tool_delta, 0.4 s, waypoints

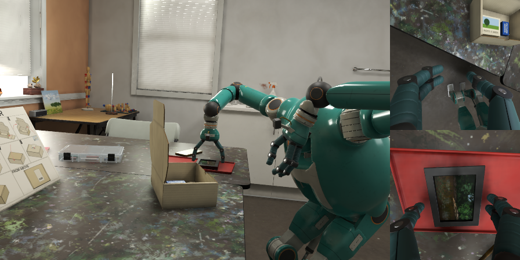R 85 361 1515, 0 100 0, -99 0 12, 119, tips 0 -68 146, 12 68 147, -12 67 147. L 247 230 930, -39 91 15, -21 -25 95, 43, tips 0 31 146, 12 -30 146, -12 -29 146. Base. Camera 1144, 1 15 99, 100 -6 0

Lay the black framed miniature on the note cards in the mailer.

R500500518500500500498t500502500i500497500m500498500 L500500500t500500499i500500500m500500500
